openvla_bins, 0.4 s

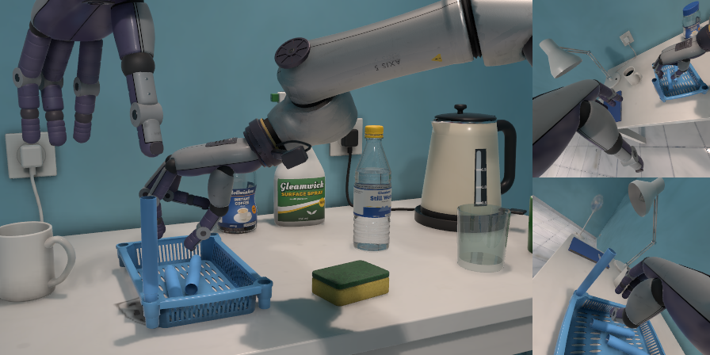R -117 72 741, -36 91 20, -93 -36 -7, 28, tips 17 29 137, 24 73 138, 5 74 138, -11 31 88. L -132 -36 471, 1 98 18, 72 12 -68, 106, tips 17 12 136, 28 -115 137, 6 -116 138, -18 -116 134. Camera 310, -1 -98 -18

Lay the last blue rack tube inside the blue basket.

129 114 116 75 155 133 67 128 128 128 128 128 128 128 128 128 128 128 128 128 128 128 128 128 128 255 128 128 128 128 128 128 128 128 128 128 128 128
